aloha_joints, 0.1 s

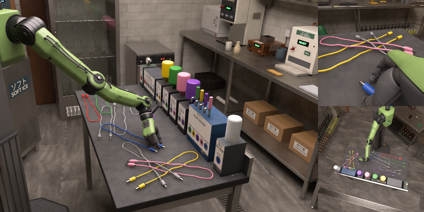R joints 16 43 33 -76 158, 259 -707 17, 10 -50 -86, -98 -17 -2, 21, tips 15 22 124, 15 71 125, 6 43 75, -10 40 66. Torso joints 858. Base. Camera -980 -1158 845, 85 32 -42, 37 -93 4
[0.273, 0.758, 0.575, -1.322, 2.762, 0.21, 0.015, 0.022, 0.124, 0.015, 0.071, 0.125, 0.006, 0.043, 0.075, -0.010, 0.040, 0.066, 0.858, 0.000, 0.000, 0.000]

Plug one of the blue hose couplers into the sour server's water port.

[0.276, 0.754, 0.560, -1.299, 2.763, 0.21, 0.015, 0.022, 0.124, 0.015, 0.071, 0.125, 0.007, 0.043, 0.074, -0.009, 0.040, 0.066, 0.858, 0.000, 0.000, -0.001]
